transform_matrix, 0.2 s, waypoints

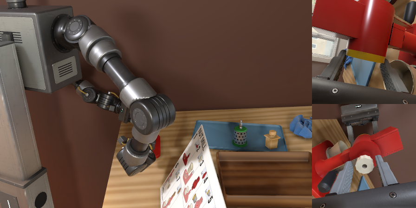R 238 -368 144, 90 44 -1, 10 -18 98, 43. L 354 -311 146, 1 -97 -23, -12 23 -97, 64. Base. Camera -780 -957 769, 82 42 -40, 44 -90 -4
right matrix: -0.430 0.101 0.897 0.238 0.879 -0.181 0.442 -0.368 0.207 0.978 -0.011 0.144; gripper: 0.043
left matrix: -0.993 -0.121 0.010 0.354 -0.037 0.231 -0.972 -0.311 0.115 -0.965 -0.234 0.146; gripper: 0.064
base: 0.000 0.000 0.000

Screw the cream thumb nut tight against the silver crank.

right matrix: -0.431 -0.122 0.894 0.238 0.860 0.247 0.447 -0.368 -0.275 0.961 -0.002 0.144
left matrix: -0.993 -0.118 0.008 0.354 -0.035 0.233 -0.972 -0.311 0.112 -0.965 -0.235 0.145; gripper: 0.054
